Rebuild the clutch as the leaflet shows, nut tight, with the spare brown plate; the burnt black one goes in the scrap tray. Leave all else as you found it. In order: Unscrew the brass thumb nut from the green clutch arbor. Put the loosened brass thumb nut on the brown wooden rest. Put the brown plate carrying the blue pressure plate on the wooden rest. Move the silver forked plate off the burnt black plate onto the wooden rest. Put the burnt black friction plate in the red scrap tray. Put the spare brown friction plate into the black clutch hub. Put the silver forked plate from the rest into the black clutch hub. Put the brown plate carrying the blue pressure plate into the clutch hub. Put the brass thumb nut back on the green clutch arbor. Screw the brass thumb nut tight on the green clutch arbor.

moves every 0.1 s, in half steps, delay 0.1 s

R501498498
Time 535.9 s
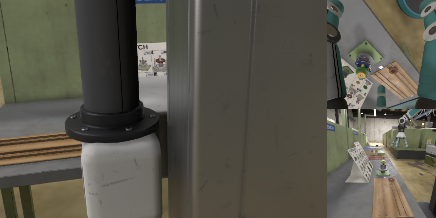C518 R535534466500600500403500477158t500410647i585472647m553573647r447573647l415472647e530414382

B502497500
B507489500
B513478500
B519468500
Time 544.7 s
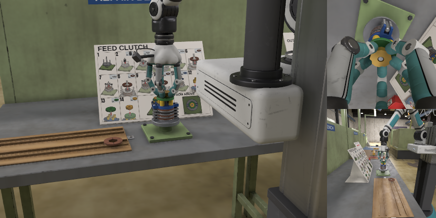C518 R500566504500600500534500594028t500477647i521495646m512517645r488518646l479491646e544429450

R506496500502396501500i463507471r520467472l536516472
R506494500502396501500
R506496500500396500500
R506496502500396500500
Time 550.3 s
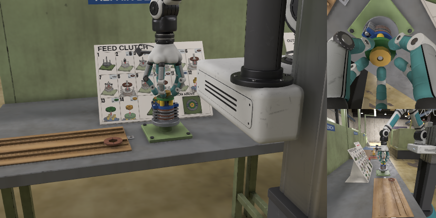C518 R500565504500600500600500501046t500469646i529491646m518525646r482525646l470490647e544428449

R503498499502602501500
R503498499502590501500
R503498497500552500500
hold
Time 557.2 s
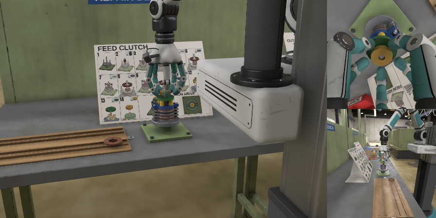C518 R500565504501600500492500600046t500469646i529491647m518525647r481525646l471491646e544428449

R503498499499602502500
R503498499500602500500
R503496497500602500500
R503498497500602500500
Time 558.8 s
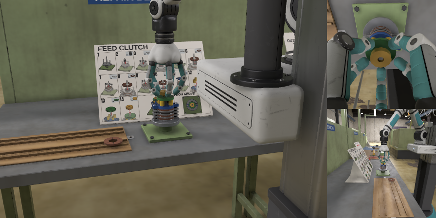C518 R500565504500600500577500436045t500470646i529491647m518524647r481525646l471491646e544428449

R503498499500468500500t500510500i495502500m496494500r506492500l509503500
R503498499500438500500t500504500i494502500m497496500r503497500l505501500
R503498497499412502500t500499500i495502500m497496500r501500500l499500500
R505498498499398502500t500509495i486505493m491488493r509488493l514506493
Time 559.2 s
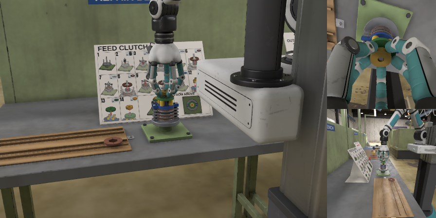C518 R500565504500600500594500467033t500476647i522493647m514520647r485520647l476491647e544428449

R504498500500396500500t500521488i473509482m483477482r518477482l528512482
R503498499500396500500t500530481i464511470m479470471r523469472l539515470
R503496497500396500500i465510472m479471473r522471473
R505496498500396500500t500528482m479472474l538512471
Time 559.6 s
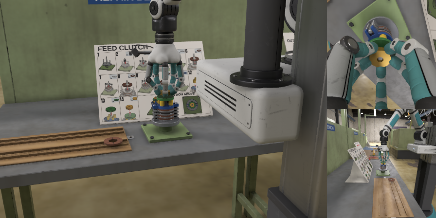C518 R500565504500600500594500533028t500477646i520494646m513516646r486518646l477492646e544428449

R505496498500396500500
R505496498500396500500r521471474
R507496499500396500500
R507496499500396500500
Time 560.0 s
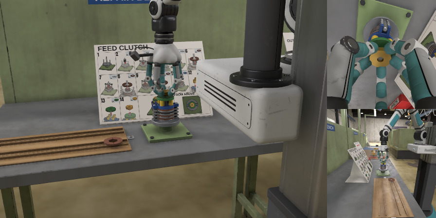C518 R500565504500600500534500594028t500477646i520494646m513516645r486518645l477492646e544428449

R507496499500396500500
R506496500500396500500
R506496500502396501500
R508494501502396501500m477474475r520470475l537511472
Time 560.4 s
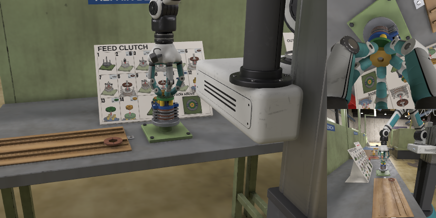C518 R500565504500600499458501591028t500477646i520493646m514516645r487518645l477493646e544428449

R507494503500396500500
R507496503500396500500
R506496502502396501500
R505494504502396501500i465509473m477473474l537510472
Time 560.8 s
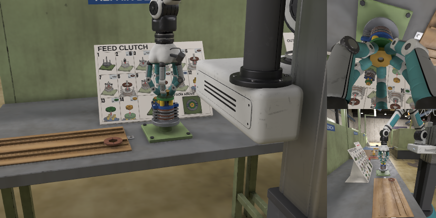C518 R500565503500600499410500543028t500478646i520494646m513517646r486518645l478493646e544428449

R505494504500396500500
R505496504500396500500
R505496504502396501500
R503494503502396501500
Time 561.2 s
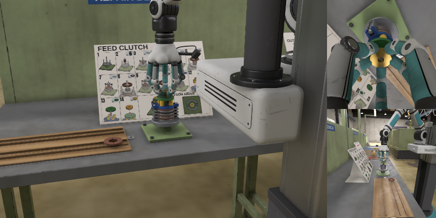C518 R500565503500600499409500458028t500478645i520494646m513517646r486518646l477493646e544428449

R503494503502396501500
R503496503500396500500
R503496503500396500500i465507473r521469474l538509471
R501494503502396501500
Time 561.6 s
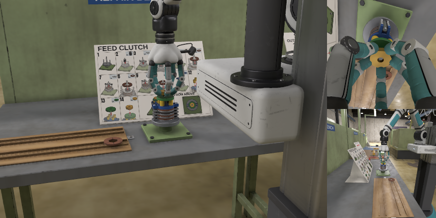C518 R500565504500600499466499406028t500478646i519495646m512517646r486518646l477493646e544428449

R501494503502398501500
R501496503500398500500
R501496503500422500500
hold
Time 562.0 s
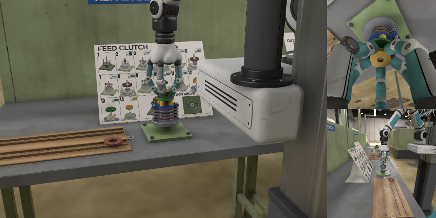C518 R500565504500600499539499408028t500478646i519494646m512517646r485518646l477492646e544428449

R502496501502492501500
hold
Rt500523485i469505478m480476478r520473477l535510475
Rt500522487i476505487m482477481r518476482l529508484
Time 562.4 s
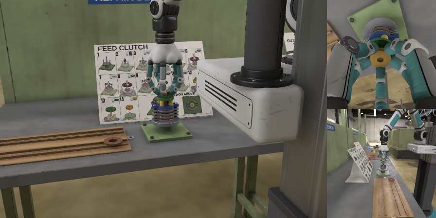C518 R500565504500600500547500412028t500478646i519494646m512517646r485518646l477492646e544428449

Rt500501501i502496502m495495498r506493497l503500501
Rt500465507i552481506m512518506r483525507l452484505
R500496500t500440503i586471488m534547504r469545504l422475491
Rt500447500i575477484m539552500r465551499l421475480
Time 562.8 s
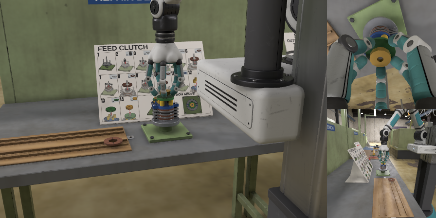C518 R501564504500600500547500412039t500469649i531489651m514520647r483522648l468488651e545428449

Rt500468495m528537495
Rt500488496i514496491m513517494r489516494l481494486
Rt500492497i511497491l493498494
hold
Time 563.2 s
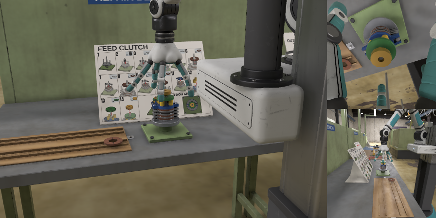C518 R500564504500600500547500412157t500414648i604466636m551570648r449571648l392464634e544428449

R503498499500504500500t500503499m500500499r500499499l496499496
R503498499500524500500t500512500m497496500r503496500
R503498499500548500500t500512500m495494500r505493500
R503498499500574500500t500510500m494492500r505492500
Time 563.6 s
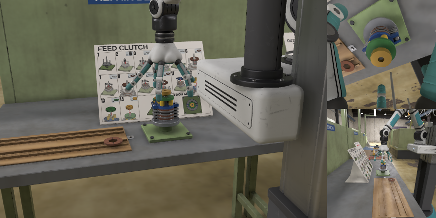C518 R500564504500600500535500406152t500419647i612464630m550569647r450569647l390464631e544428449

R503498499500596500500t500506500m494492500r506492500
R503498499500604500500t500504500m494492500r506492500
R503498499500606500500t500504500m494492500r506492500
R503498499502606501500t500505499m494491499r506491500
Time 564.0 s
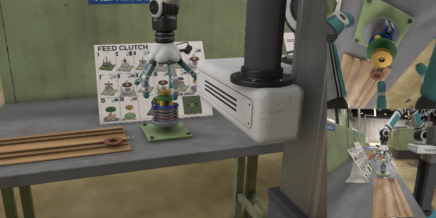C518 R500565504500600500465500406129t500428647i612464629m543559647r457559647l390464632e544428449

R501498498502606501500t500506499m494491499r506491500
R501498498500606500500t500506500m494491500r507491500
R503498499500604500500t500507500m494491500r507491500
R503498499500604500500t500508500m493491500r507491500
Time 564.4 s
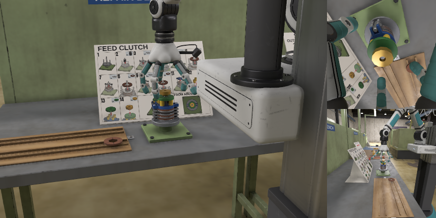C518 R500565504500600500408500460107t500435647i612464629m535548646r465548647l390464632e544428449

R503498499500606500500t500508500m493491500r507491500
R503498499500606500500t500508500m493491500r507490500
R503498499500606500500t500508500m493491500r507490500
R503498499500606500500t500509500m493490500r507490500
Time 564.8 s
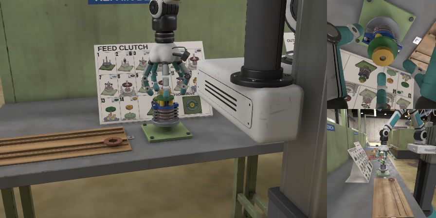C518 R500565504501600500407501538081t500445647i612464629m527538647r473537647l390464632e544428449

R503498499502606501500t500510500m494491500r504495500
R503498499502606501500t500511500m497496500r503496500
R501498496500606500500t500511500m498497500r502497500
R503498497500606500500m500499500r500499500
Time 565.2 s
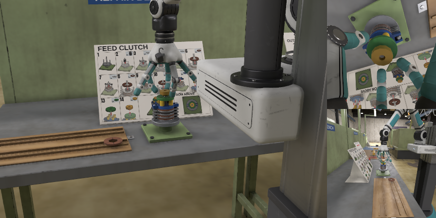C518 R500565504500600500463500593060t500458647i612464629m521529647r479529647l390464632e544428449

R503498499500604500500t500506498i499500501m495493498r505493498l498500498
R503498499500604500500t500501500i501500500m499499500r501499500l497499497
R503498499502606501500t500501500
R503498499502606501500t500510497i498501502m496494497r504494497l498499498
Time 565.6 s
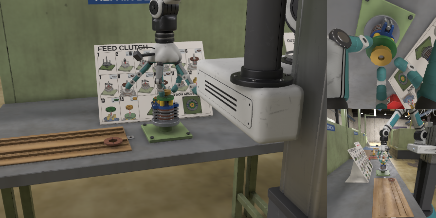C518 R500565504501600500541500591050t500464646i613463629m519526646r481526646l391464632e544428449

R501498498500606500500t500500501i500499500m501501500r499501500l497499497
R503498499500606500500t500500501i501499499m500500501r500500501
R503498499502606501500t500497502i502499497m503504502r497504502l496499496
R503496499502606501500
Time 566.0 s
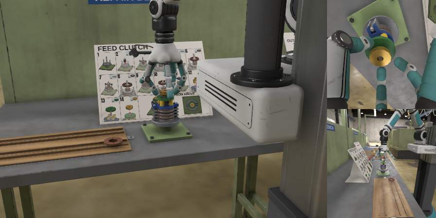C518 R500565504501600500594500534048t500467646i612463630m519525646r481525646l391464632e544428449

R501496496500598500500i502500498
R503498499500560500500i504499496l497499498
R503500499500522500500i504499496
Rl498499498
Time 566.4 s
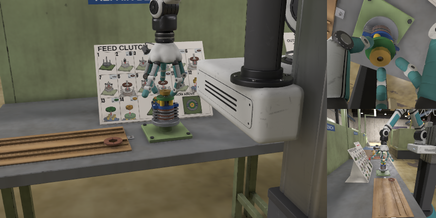C518 R500564504500600500598500479051t500467647i610464632m520527647r480527647l390464631e544428449

hold
Rt500502500i502499498m499499500r501498500
R503496499500496500500t500506500m497496500r503495500
R503496499500494500500t500509500m495493500r505493500
R503498499502484501500t500510500m494491500r507492500
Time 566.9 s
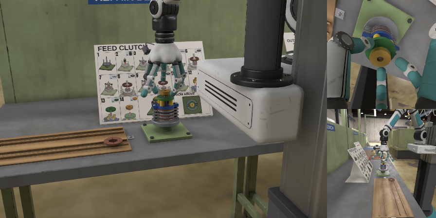C518 R500565504501600500598499478047t500469647i610464632m519526647r481525647l387463629e544428449

R501498498502468501500t500506500m497496500r504496500
R503498497500438500500t500500499m497496500r504495500
R503498497498412499500t500507497m497496498r504494497
R503498499499400502500t500519490i499500500m491488492r510487491l503501502
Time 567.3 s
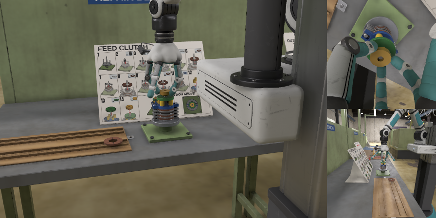C518 R500564504500600500600500496033t500476648i611464631m514519647r485520648l387463629e544428449

R503498499499398502500t500529483i496501503m487482487r515481486l505502505
R504498500500398500500t500530480i494502505m485480485r516479484l506502505
R504498500500398500500i495502504m485481486l506502505
R505496498500398500500i497501502m485482486l506502505
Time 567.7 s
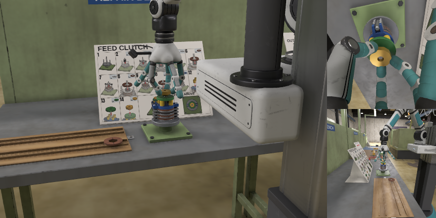C518 R500565504500600500576500565029t500477647i605465636m513517646r486518647l391464632e544428449

R504496500500398500500t500529481i499501501l506502505
R504496500500398500500l506502504
R506496500500398500500
R506496500500396500500
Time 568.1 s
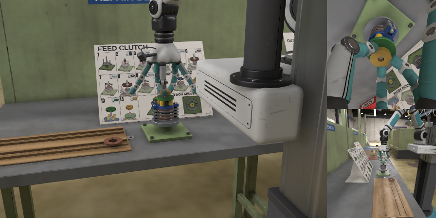C518 R500565504500600500509500600028t500477646i599468641m514517646r487518646l398467638e544428449

R506496500500396500500i499500500m484482486l504502503
R506496502500398500500m483482486l505502503
R506496502500398500500
R506496502502398501500t500528482i496501502r513478485l501500501
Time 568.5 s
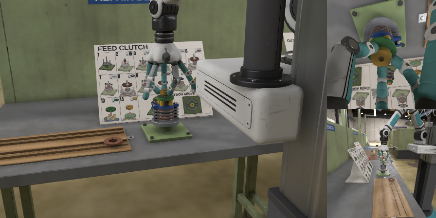C518 R500565504500600499429500571029t500478646i599468641m515517646r488519646l404469642e544428449

R504496501502398501500i494502503l502500501
R504496501500398500500i494502503m482482485l501500500
R504496501500398500500i495502503r514477484l498499498
R503496503500398500500i495501502l500500499
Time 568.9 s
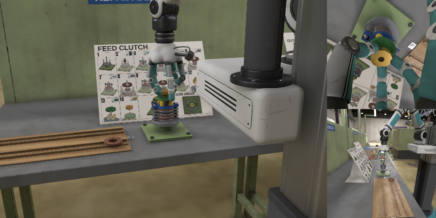C518 R500565503500600500401500511029t500478646i594469643m514517646r487519646l407470644e545428449

R503496503502396501500l502501501
R503496503502396501500l504502502
R503496503502398501500l504501502
R501496503502398501500
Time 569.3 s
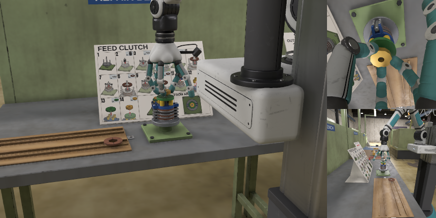C518 R500564504500600499428499431029t500479646i589471645m513518646r486519647l408470644e545428449

R501496503502398501500
R501496503500398500500
R502496501500398500500r517477483
R502496501502398501500
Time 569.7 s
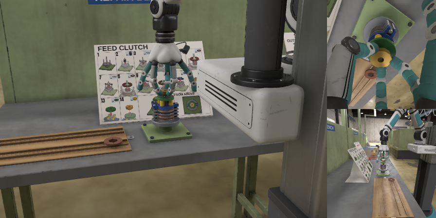C518 R501564504500600499487499401029t500479646i589471645m512518646r485519647l410471645e545428449

R500496500502428501500
R501496498502470501500
Rm486481486r519478483
R503496499500500500500t500526483r518478483
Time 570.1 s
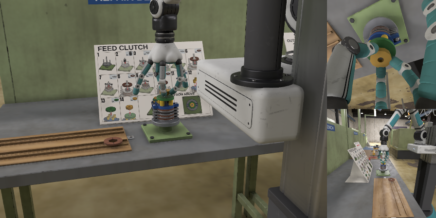C518 R500564504500600500546500411029t500479646i589471645m512518646r485519647l411471645e545428449

Rt500524485i500501500m487483488r517480485l501501500
Rt500518491m490488493r513485490
Rt500508496m495494497r506493496
R503496499500504500500t500500499i500499500m500499500r500499500l499499500
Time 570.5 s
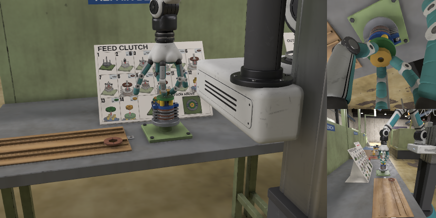C518 R500564504500600500546500411030t500478646i588472645m513518646r486519647l412471645e545428449

R503498499500506500500t500500499m500500499r499500500
R503498499502508501500t500500499m500500499
R503498499502518501500m500501499r500500499
R501498498500530500500t500498500i502500499m501501500r499501499l499500499
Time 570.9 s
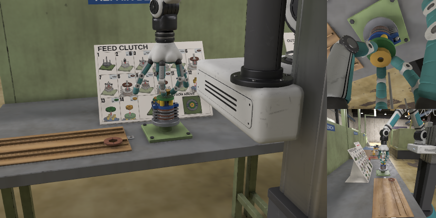C518 R500564504500600500543500410033t500476646i589471645m514519646r484521647l410470645e545428449

R501498498500554500500t500494500i506498497m503505500r497504499l495498497
R503498499500582500500t500493500i512496493m504506500r497505499l487496492
R503498499500596500500i513496492r498503500l487496492
R503498499500600500500t500498501i512497492m501502501l487496491
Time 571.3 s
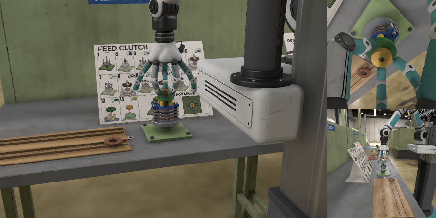C518 R500564504500600500503500400042t500471646i594469642m517523646r482524646l405469642e545428449

R503498499500600500500i509498494l490497493
R503498499500600500500i507498495l492498494
R503498499500602500500i505498496l494498495
R503498499500602500500i505498496
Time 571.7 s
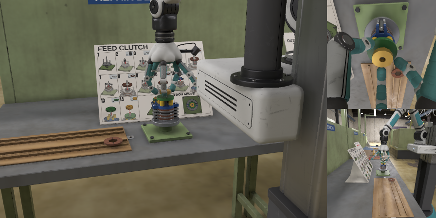C518 R500564504500600500427500432046t500469647i608465633m518525647r481525646l390464632e545428449

R503498499502600501500
R501498498502600501500
R501498496500600500500i501500499
R503498497500600500500
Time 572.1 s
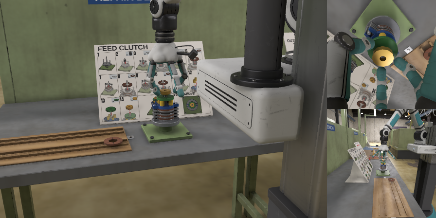C518 R500564504500600500400500492046t500469647i612463629m518525647r481525646l388463629e545428449

R503498499500602500500
R503498499500602500500
R503498499500600500500
R503498499500600500500
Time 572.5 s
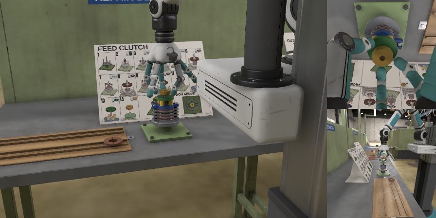C518 R500564504500600500423500564046t500469647i613463629m518525647r481525646l388463629e545428449

R503498499500600500500
R503498499500600500500
R503498499502600501500
R503498499502602501500
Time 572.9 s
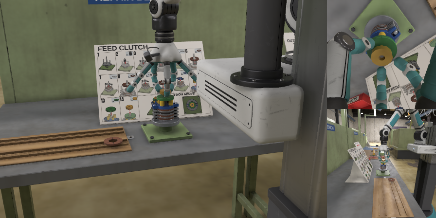C518 R500564504501600500497500600046t500469647i613463629m518525647r481525646l388463629e544428449

R503498499500602500500
R503498499500598500500
R503498499502570501500
R501496498502530501500
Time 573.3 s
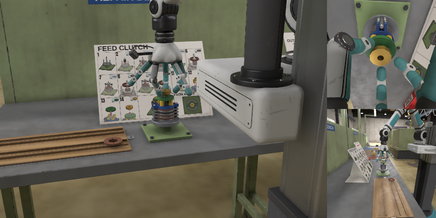C518 R500564504501600500559500580046t500469647i613463629m518525647r481525646l388463629e544428449

hold
hold
R503500499499498502500t500501500m499499500
R503498497499494502500t500505500m497496500r502497500
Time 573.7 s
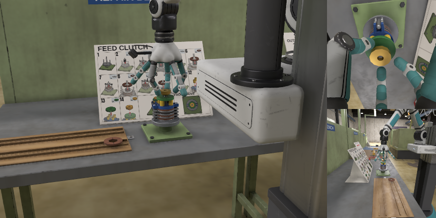C518 R500564504500600500570500572046t500469647i613463629m518525647r481525646l388463629e544428449

R503498497500482500500t500508500m495493500r504494500
R503498499500468500500t500506500m497495500r506492500
R503498499500440500500t500501499m497495499r503496500
R504498500500414500500t500500499m497496499r503496500
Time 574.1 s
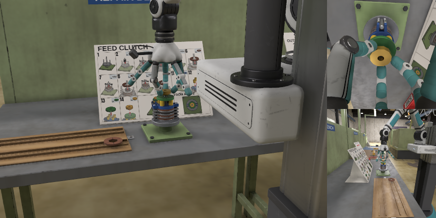C518 R500564504500600500555500584033t500474647i613463629m514520647r486519647l388463629e545428449

R503498499500402500500t500509497i499500501m497495498r503497498
R503498499500398500500t500520491i495502505m492488493r509488493l504501503
R503498499500398500500t500529483i494502505m488480486r513482486l506502505
R503498499500400500500t500530481i494502505m486478484r514480485l506502505
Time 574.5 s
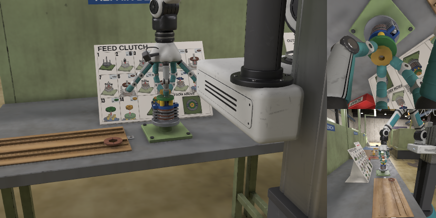C518 R500564504500600500484500599029t500476647i611464631m512519647r488518646l390464631e545428449

R503498499500400500500i494502505l506502505
R503496499500398500500i494502505r512480486l506502505
R503496499500398500500t500528482i494502505m487477484l506502504
R504496500500398500500i494502504l506502504
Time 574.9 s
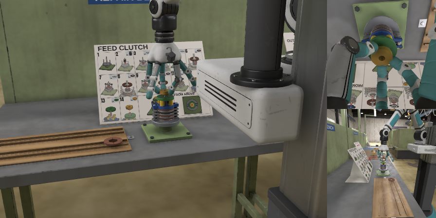C518 R500564504500600500420500560028t500477646i603467638m512519646r488517646l397466637e545428449

R504496500500398500500l506502504
R505496498500400500500l506502504
R505496498500400500500i497501502l507503504
R504496500500398500500i496501502
